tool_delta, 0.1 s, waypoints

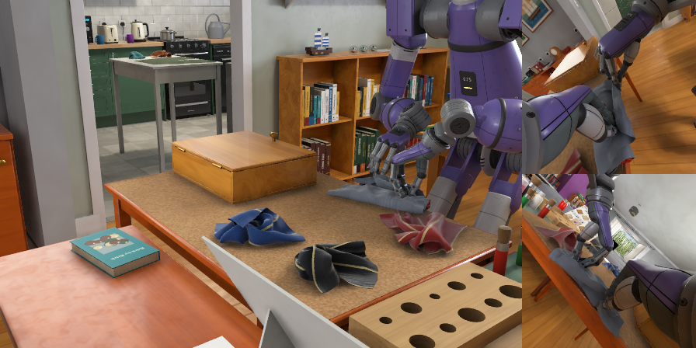R 318 414 1314, -41 87 -27, -48 -46 -75, 0, tips 13 41 125, 19 52 126, 2 51 125, -13 47 122. L 358 424 1205, 1 100 0, 81 -1 -58, 0, tips 16 -39 124, 21 -53 125, 4 -53 124, -12 -49 121. Base. Camera 1239, 0 30 95, 100 1 0

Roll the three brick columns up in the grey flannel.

R500500500t505529487i501481492m502491496r500500500 L484491503501499499501t500501500i500500500m500499501r500500500 B500500500
